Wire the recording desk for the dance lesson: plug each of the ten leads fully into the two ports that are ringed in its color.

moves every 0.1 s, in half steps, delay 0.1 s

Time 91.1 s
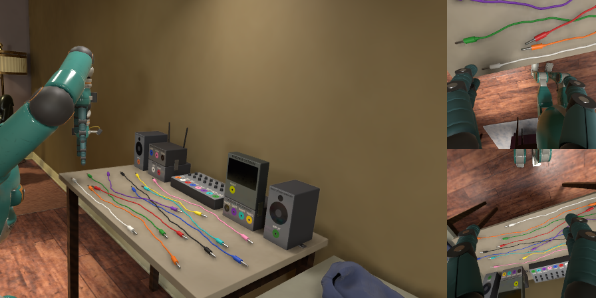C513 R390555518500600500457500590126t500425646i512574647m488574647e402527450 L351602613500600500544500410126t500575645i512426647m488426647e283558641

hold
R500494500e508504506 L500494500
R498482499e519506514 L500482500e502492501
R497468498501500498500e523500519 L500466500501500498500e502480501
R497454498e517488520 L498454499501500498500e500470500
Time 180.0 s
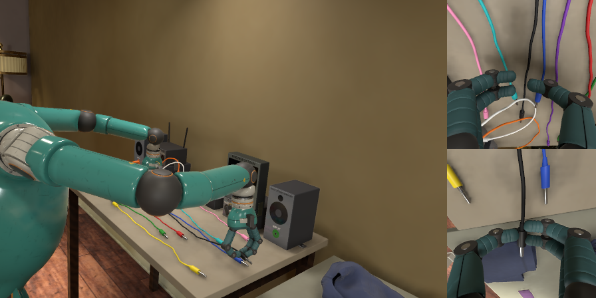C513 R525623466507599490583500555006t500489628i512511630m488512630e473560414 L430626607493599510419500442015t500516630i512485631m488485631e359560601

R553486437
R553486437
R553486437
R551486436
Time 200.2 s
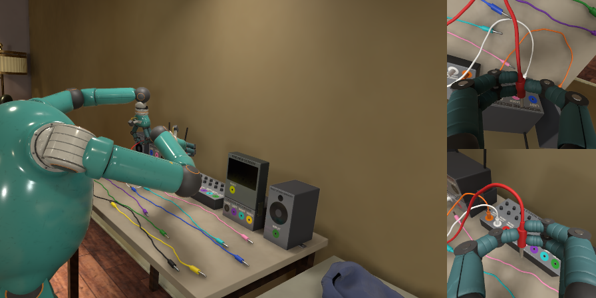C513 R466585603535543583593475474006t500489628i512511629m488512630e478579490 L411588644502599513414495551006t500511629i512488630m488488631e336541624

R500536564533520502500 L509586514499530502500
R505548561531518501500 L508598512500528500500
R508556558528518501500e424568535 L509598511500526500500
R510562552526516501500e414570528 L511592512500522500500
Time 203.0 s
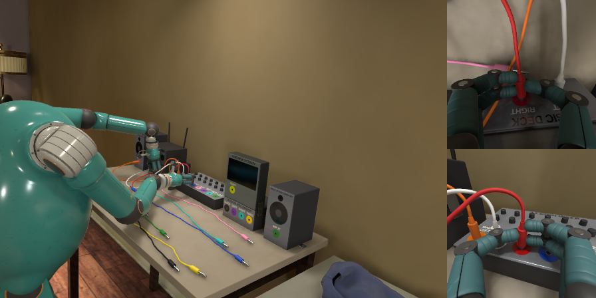C513 R468618628555508583584492446006t500489628i512511630m488512630e433612505 L424628658509599514441494581006t500511628i512488630m488488631e350562622

R500524500 L513498512
L510498509
R501520499
R501512499t500516489i500486492m500484491 L506498505
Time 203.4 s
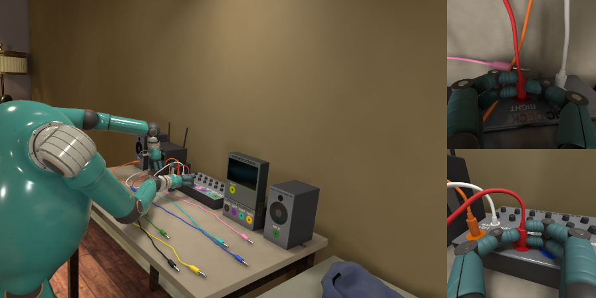C513 R468620628555508583584492446006t500489628i512511630m488512630e433612505 L426629659509599514441494581006t500511628i512488630m488488631e353562621

R501504499 L501496501
hold
L502498501
R501504498
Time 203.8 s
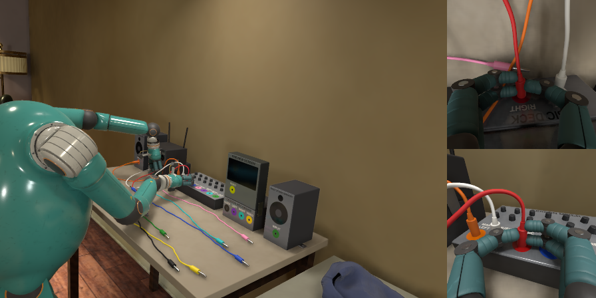C513 R468620628555509583584493446006t500489628i512511630m488512630e433613505 L426629659509599514441494581006t500511628i512488630m488488631e351562622

hold
Rt500515490m500485492 Lm500515491
R500502500t500511493i500490495m500489494 Lt500489493i500510495m500511494
Rt500502498i500498499m500497498 L502496501t500498498i500503499m500503498
R497500495t500496501i500503501m500502500 L502492501t500504501i500498501m500498500
R492498488t500495501i500504501m500503500 L500486500t500505501i500497501m500497500
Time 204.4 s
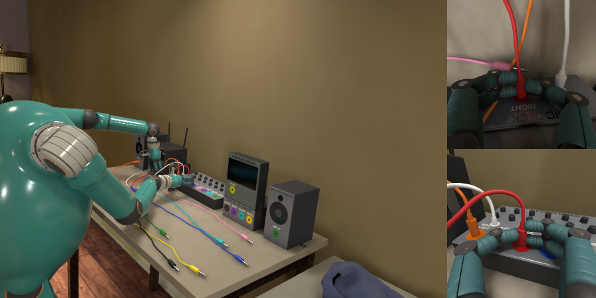C513 R468620628555509583583493445006t500489628i512511630m488512631e433613505 L426628659509599514441494581006t500511629i512488630m488488631e351562622

R481494476497498500500t500496501 L497472497500498500500t500504501i500497500m500497499
R472486462493496499500 L491460492500496500500
R463472451487492499500t500499500e517528454 L482452481500494500500t500501500m500499500
R457460446479488500500e533520454 L474444475500490500500
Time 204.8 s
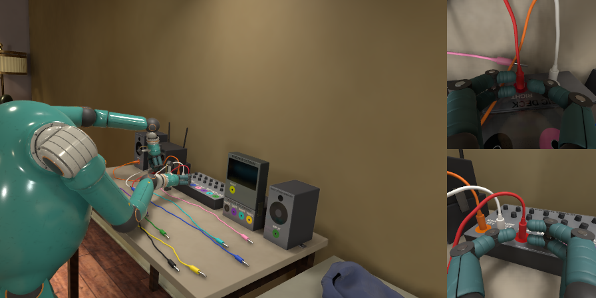C513 R463617622553512584585490447014t500484629i512515631m488515631e432617499 L424622658509599515440494580015t500516630i512485631m488485630e350559623

R458456442472484499500e544506462 L471444469500484500500
R466456438469482499500e556494470 L471452464500478500500i500501500m500501500
R489464431466482499500e570484466 L481464462498474499500
R512478423464480498500e578478460 L492480461497472500500
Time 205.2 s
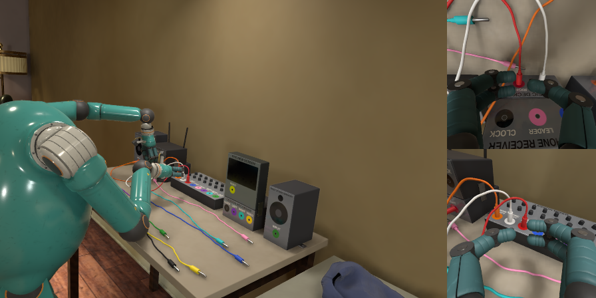C513 R456609611545526585589482459015t500484629i512515631m488515631e441619491 L419611652508598516432494573015t500516629i512485631m488485631e341553624

R534486416464480498500e583474448 L503488460498470499500
R550494410466480499500e583468440 L509498460500470500500
R557496409466482499500e581460435 L512500462500470500500
R559496408466482499500e575454436 L512500462498468499500
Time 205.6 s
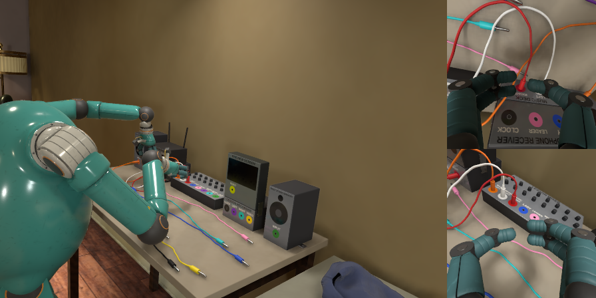C513 R462607590532549581594471481015t500484629i512515631m488515631e458614480 L419608642505599516416495554014t500516629i512485631m488485631e341551625

R558498410466482499500e570450436 L510502461498468499500
R555498410466482499500 L510502461500468500500
R557498409464480498500 L510500461501468498500e518496497
R555498410466480499500 L510500461500468497500
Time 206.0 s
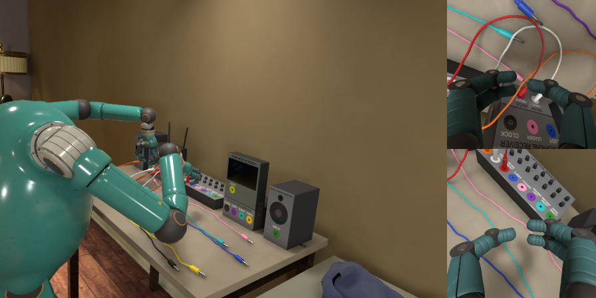C513 R473607573523566572595468498015t500484629i512515631m488515631e473604466 L421608635502599516407496535014t500516629i512485631m488485631e344552624

R555498410466482499500 L510500461498470499500
R554500412466482499500 L510502461498470499500
R554500412466482499500 L512500462500468497500
R554500412466482499500 L512500462500468497500
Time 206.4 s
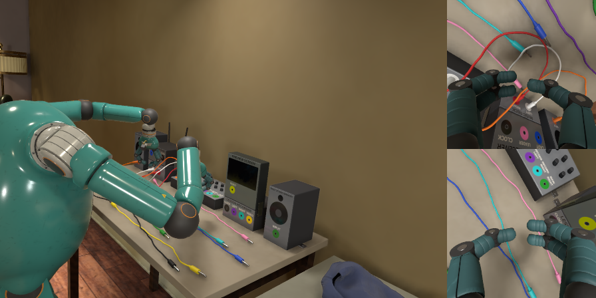C513 R486607551514583554593469522015t500484629i512515631m488515631e481593453 L423608625499599515401498510014t500516629i512485631m488485631e348552623

R554500412464480498500 L510500461500468500500
R552500410464480498500 L510500461500468500500
R552500410466482499500 L510500461498468499500
R554502412466482499500 L510500461498470499500
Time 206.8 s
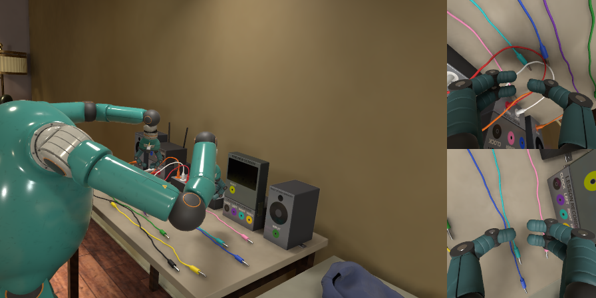C513 R498607531509594533587476542015t500484629i512515631m488515631e485582443 L426608617496599514401498486014t500516629i512485631m488485631e353553622

R554506412466482499500 L512500462500470497500
R551512415469484499500e506454466 L512502462500468497500
R549526418472486499500e502456462 L510510461500470500500e522504493
R549538418474486499500e496472462 L511522457500472500500e525508490
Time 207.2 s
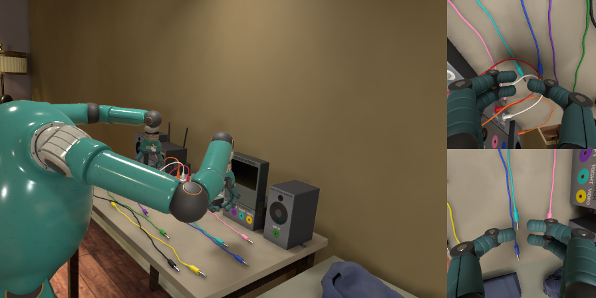C513 R509609512507599512581487557015t500484629i512515631m488515631e487573436 L428609608494599512407499463014t500516629i512485631m488485631e357554621

R547550419480488498500 L513540455500472497500
R546558423483490498500 L511558454498474499500
R541556432484492500500 L510560458498478499500
R536548441486492498500 L510554464500482497500
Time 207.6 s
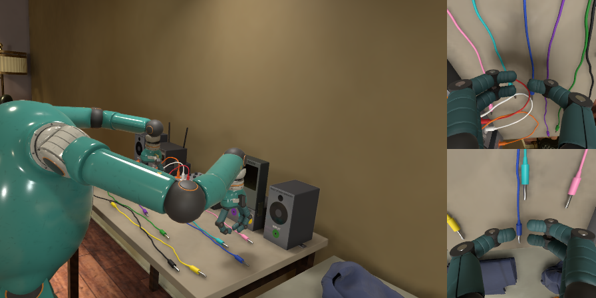C513 R519621494507600497576496565015t500484629i512515631m488515631e485570428 L430618599493599510416499446014t500516629i512485631m488485631e363559619

R524534457490494499500 L507542474501488498500
R515520474493498499500 L505526483500494500500
R506508490 L502510494
hold
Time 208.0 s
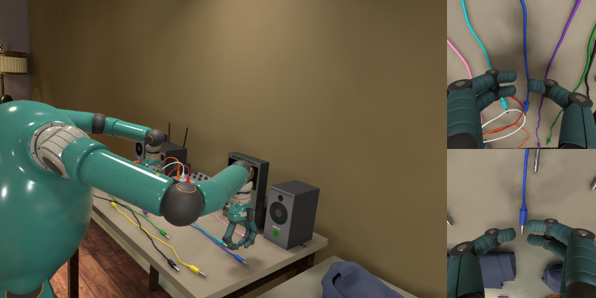C513 R524627486508599491574500568015t500484629i512515631m488515631e484570425 L432626594492599510420500439014t500516629i512485631m488485631e366564616

hold
R500500500
R500502500 L500500500500498500500
R500506503500502500500
R499514507500506500500 L500500500500500500500
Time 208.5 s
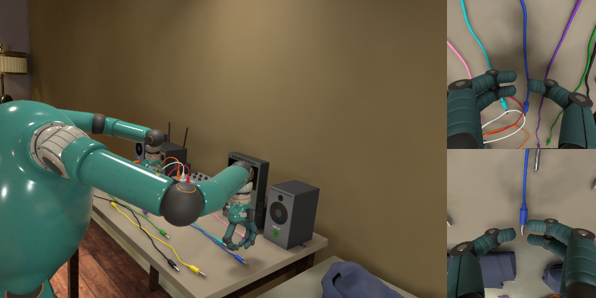C513 R524627486508599491574500568015t500484629i512515631m488515631e484570425 L432626594492599510421500439014t500516629i512485631m488485631e366565616

R498524511500510500500
R498532511500512500500
R499534507
R499532504500504500500
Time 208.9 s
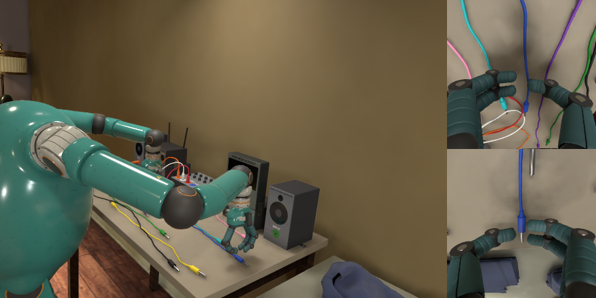C513 R524632488508599490578500563015t500484629i512515631m488515631e484573427 L432626594492599510421500439014t500516629i512485631m488485631e366565616

R499526502
R499520502
R500512500
R501506498
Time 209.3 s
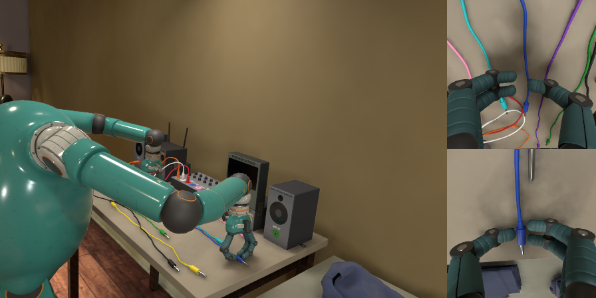C513 R523638488507599490579500561015t500484629i512515631m488515631e484576428 L432626594492599510421500439014t500516629i512485631m488485631e366565616

R500506500
hold
hold
Rt500501501
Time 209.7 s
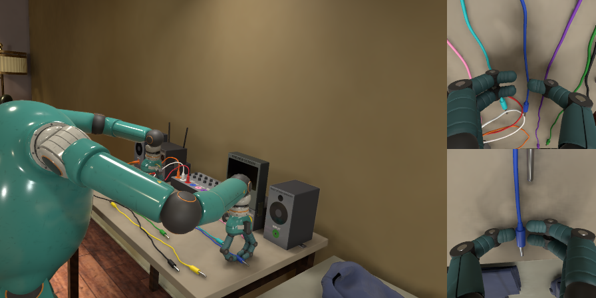C513 R524638489508599490579500561014t500484629i512514629m488515631e484577428 L432626594492599510421500439014t500516629i512485631m488485631e366565616

Rt500503501i500499502m500497500
Rt500505500i500496501m500495500
Rt500505500
Rt500499500i500496501m500500499
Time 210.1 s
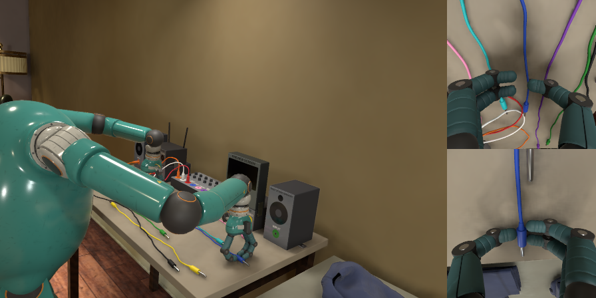C513 R524638489508599491579500561011t500486630i512513630m488514631e484577428 L432626594492599510421500439014t500516629i512485631m488485631e366565616

Rt500501498i500499500m500498498
Rt500508494i500495497m500492495
Rt500515490i500490494m500487493
Rt500517489i500488493m500486492
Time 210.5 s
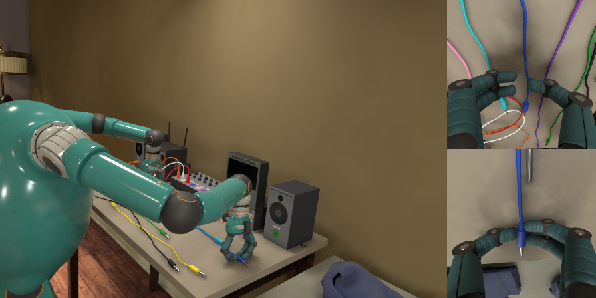C513 R524638489507599491579500561009t500486629i512511629m488512630e484577428 L432626594492599510421500439014t500516629i512485631m488485631e366565616

Rm500486492
Ri500488494
hold
hold
R500496497
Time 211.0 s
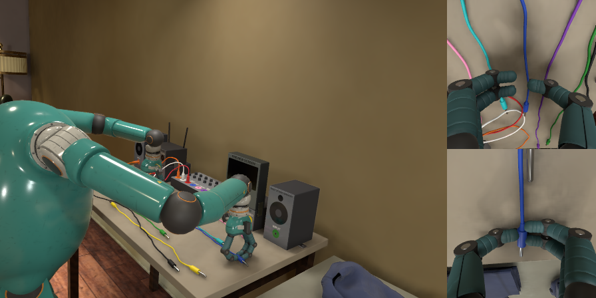C513 R524638489507599491579500561006t500489628i512511629m488512630e484577428 L432626594492599510421500439014t500516629i512485631m488485631e366565616

R500488494
R503476487
R507468477500502500500
R512466460500504500500
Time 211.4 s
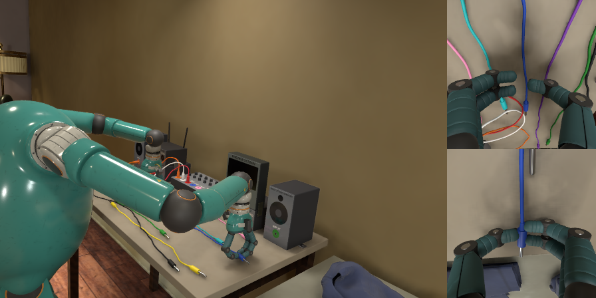C513 R524635487507599490579500561006t500489628i512511629m488512630e484575427 L432626594492599510421500439014t500516629i512485631m488485631e366565616

R515470447500504500500
R517474435500506500500
R519478427500506500500
R522480424500506500500
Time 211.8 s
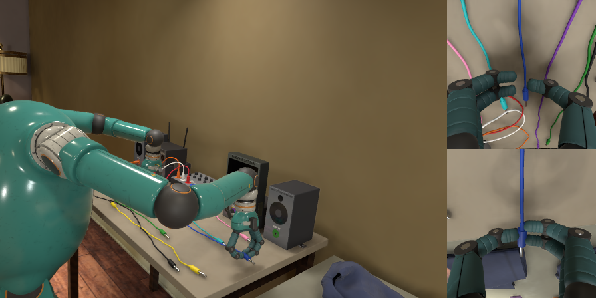C513 R527629475507599490581500558006t500489628i512511629m488512630e482569419 L432626594492599510421500439014t500516629i512485631m488485631e366565616

R521482425499504502500
R519482434499504502500
R516484442
R512490460
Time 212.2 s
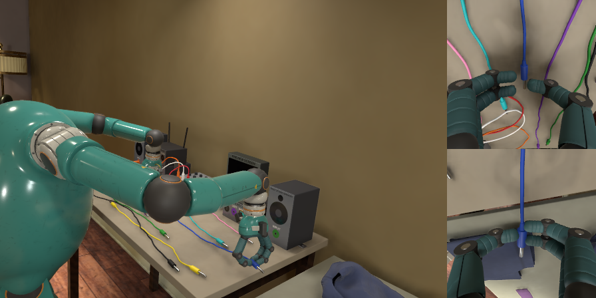C513 R532625459506599490583500555006t500489628i512511629m488512630e478562410 L432626594492599510421500439014t500516629i512485631m488485631e366565616

R506494476
R504496490
hold
R500502500
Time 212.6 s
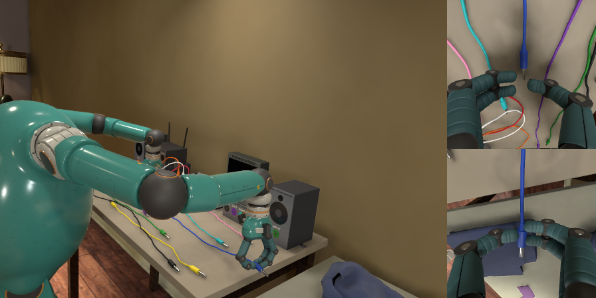C513 R533623454506599490583500555006t500489628i512511629m488512630e477559407 L432626594492599510421500439014t500516629i512485631m488485631e366565616

hold
hold
R500500500
L501504496
L505508491500498500500
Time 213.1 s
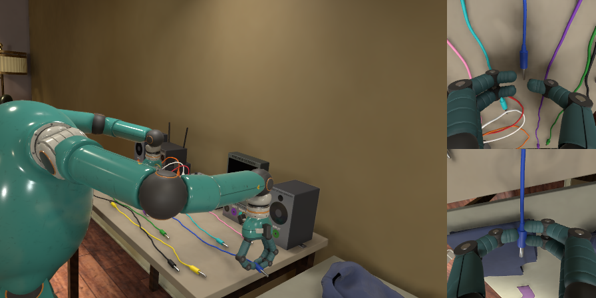C513 R533624454506599490583500555006t500489628i512511629m488512630e477559407 L432626594492599510421500439014t500516629i512485631m488485631e366565616

L510516485500494500500
L516526479500492500500
L514532478500494500500
L509534484500496500500
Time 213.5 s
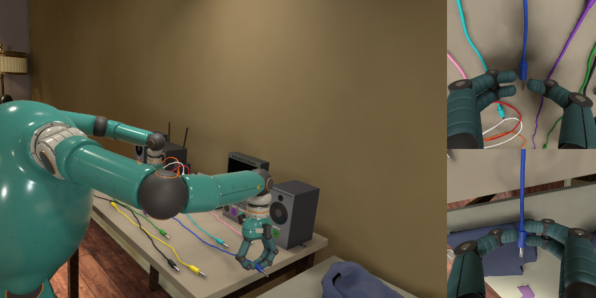C513 R533624454506599490583500555006t500489628i512511629m488512630e477559407 L434630590492599509423500436014t500516629i512485631m488485631e369567614

L504532493
L501526498
L501518498
L500512500
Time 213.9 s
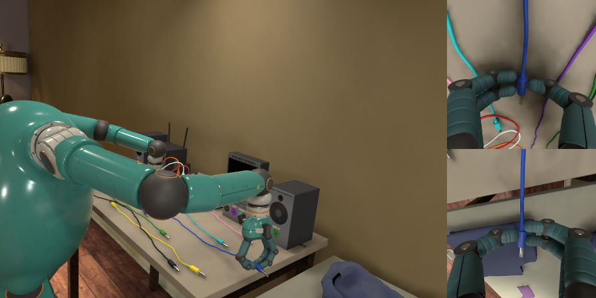C513 R533624455506599490583500555006t500489628i512511629m488512630e477559407 L435636589492599509424500435014t500516629i512485631m488485631e371571612

L500506500
Li500499501
Lt500499500
hold
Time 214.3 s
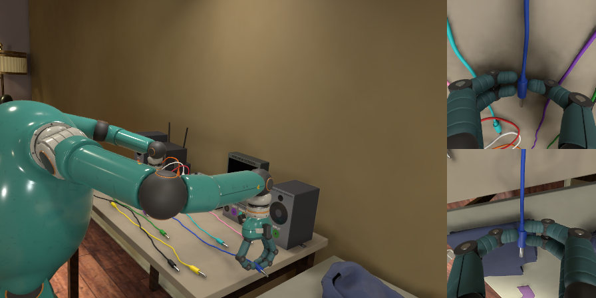C513 R533624454506599490583500555006t500489628i512511629m488512630e477559407 L435637589492599509424500435014t500516629i512486629m488485631e371571612

Li500498502
hold
Lt500496500i500502502m500504500
Lt500495500i500503501m500505500
Li500504501m500505500
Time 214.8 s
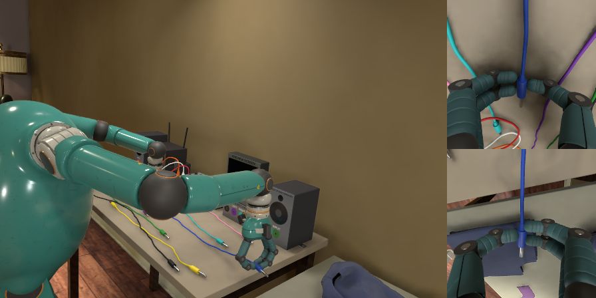C513 R533624454506599490583500555006t500489628i512511629m488512630e477559407 L435637589492599509424500435012t500515629i512486630m488486631e371571612

Lt500502500i500504501m500499500
Lt500498498i500501500m500503498
Lt500490494i500506497m500509495
Lt500483489i500510494m500514492
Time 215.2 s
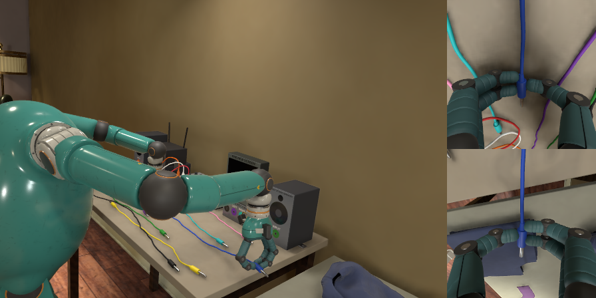C513 R533624454506599490583500555006t500489628i512511629m488512630e477559407 L435637589492599509424500435009t500514630i512489630m488487631e371571612

Lt500483488i500513493m500515491
Lt500484489
hold
hold
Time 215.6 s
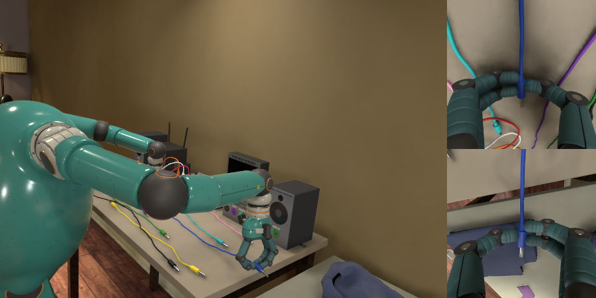C513 R533624454506599490583500555006t500489628i512511629m488512630e477559407 L435637589492599509424500435005t500511628i512489629m488488630e371572612

R498496506503502500500 L500498497m500515492
R494490516506504500500 L501490496
R489478530511506499500 L507476492
R483468546516508500500e500486500 L511464488
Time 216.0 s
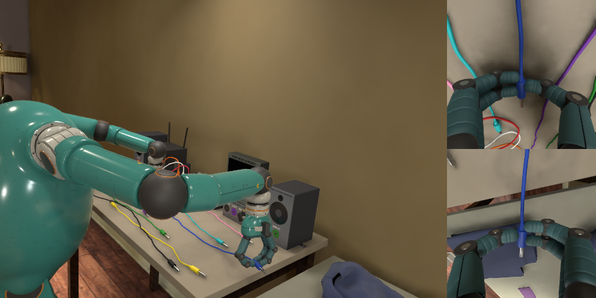C513 R533623456506599491584499554006t500489628i512511629m488512630e476559407 L435636588492599509424500435005t500511629i512490629m488489630e371571612

R478460561520510499500 L512448484
R475452574525512498500 L513432482e517462499
R471448581528514498500 L508426485e514458502
R470446583530514500500 L502424491500504500500e507458504
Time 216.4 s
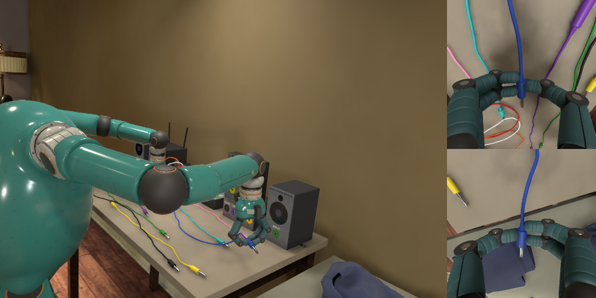C513 R527613471507599508588490546006t500489628i512511629m488512630e477556407 L438624584492599509424500435005t500511629i512490629m488489630e374566611

R468444584530514500500 L497426503500510500500
R468446584528516501500 L490434515500516500500
R471448584528516501500 L485446529499522502500e477448517
R470450585530514500500 L481454542499526502500e467446522
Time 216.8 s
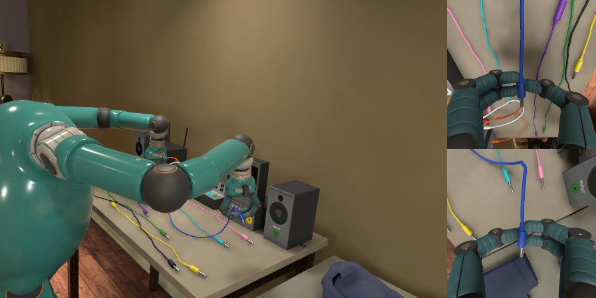C513 R521601490510596528593481532006t500489628i512511629m488512630e478556409 L437608586493599510419500442005t500511629i512490629m488489630e374557613

R469456587528514498500 L479458548499530502500e463460521
R467466588528514498500 L476464551499532502500
R465472591528514498500 L478462552500534500500
R461482593527512500500 L478464552499534502500
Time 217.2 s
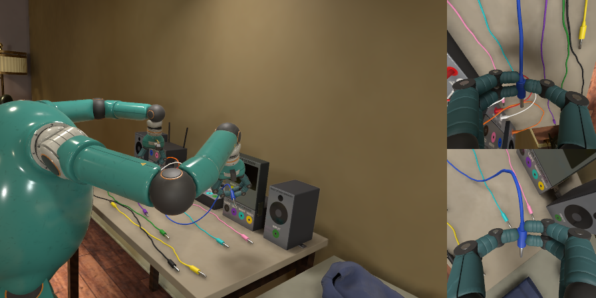C513 R514591509515588546595475517006t500489628i512511629m488512630e480559413 L432599596495599511408500462005t500511629i512490629m488489630e366548617

R461490596527512500500 L476466554499532502500
R461494596527514500500 L475470555499532502500
R461494596525514498500 L472476558499534502500
R461492596525512498500 L470482561500534500500
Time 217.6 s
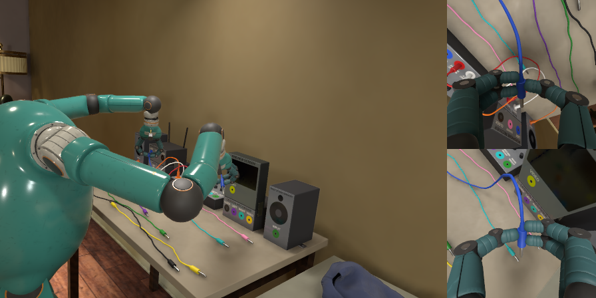C513 R505589530520578560596473503006t500489628i512511629m488512630e484567423 L427592608498599511401499486005t500511629i512490629m488489630e357544621

R459494597527512500500 L467486564500532500500
R459494597527514500500 L467490564499534502500
R459494597525514498500 L466492566499534502500
R459494597525514498500 L466492566499534502500
